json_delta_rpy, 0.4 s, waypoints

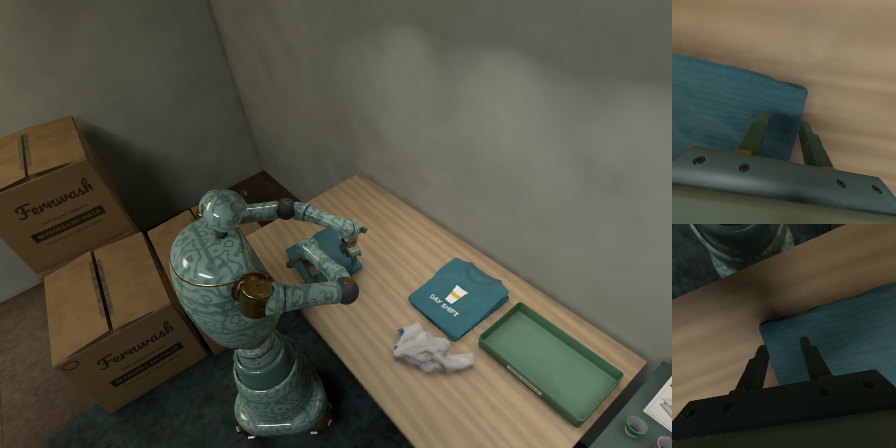R 338 11 82, 0 13 -99, 6 99 13, 44. L 527 -1 82, 0 13 -99, -6 -99 -13, 44. Base. Camera -1 -1130 1428, 30 68 -67, 85 -51 -14

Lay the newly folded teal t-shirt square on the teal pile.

{"right": {"position": {"x": 4.0, "y": -19.6, "z": -17.1}, "rotation": {"roll": 2.2, "pitch": -0.1, "yaw": 0.3}}, "left": {"position": {"x": 2.4, "y": -19.8, "z": -17.1}, "rotation": {"roll": 2.0, "pitch": -0.5, "yaw": 0.0}}, "base": {"forward": 0.0, "left": 0.1, "turn_left": 0.0}}
